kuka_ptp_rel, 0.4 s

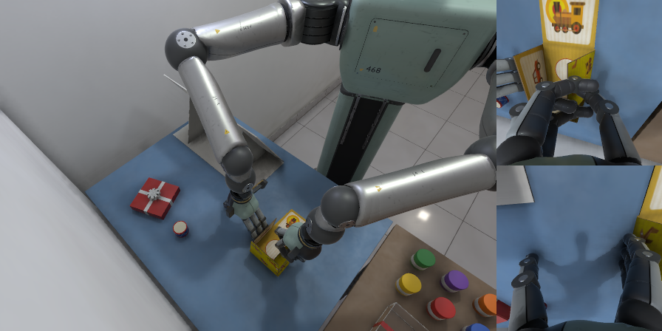R joints 94 51 -121 104 -62 -5 75, 479 -308 16, 0 -1 -100, 40 92 -1, 126, tips 0 -76 145, 23 74 147, 0 74 146, -23 74 147. L joints 84 -7 -98 58 -70 6 42, 552 -142 73, -4 -22 -97, 40 89 -22, 0, tips 0 2 145, 23 15 123, 0 -11 108, -23 15 123. Torso joints 728. Base. Camera 832 -145 826, -55 -22 -81, -33 94 -3

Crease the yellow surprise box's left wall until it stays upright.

R: PTP_REL {A1 0.01, A2 0.04, A3 0.00, A4 0.09, A5 -0.01, A6 -0.05, A7 0.05}
L: PTP_REL {A1 -5.28, A2 0.31, A3 1.03, A4 -3.13, A5 6.07, A6 2.91, A7 -4.06}
L: SET_index({index_x 0.0, index_y -1.8, index_z 1.5})
